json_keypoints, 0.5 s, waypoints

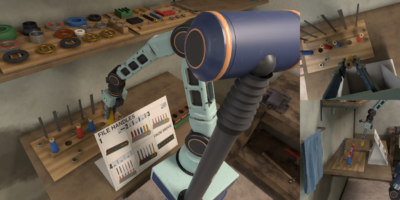R 464 145 200, 26 3 -97, 13 -99 0, 28. Base. Camera -199 480 942, 57 -50 -65, -60 -80 9
{"arm": {"points": [433.4, 141.6, 315.5, 461.3, 169.2, 199.5, 467.4, 121.3, 199.6]}, "base": [0.0, 0.0, 0.000]}

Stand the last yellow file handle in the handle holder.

{"arm": {"points": [415.2, -54.1, 329.7, 443.9, -40.5, 213.6, 446.2, -60.3, 213.5]}, "base": [0.0, -0.1, 0.000]}
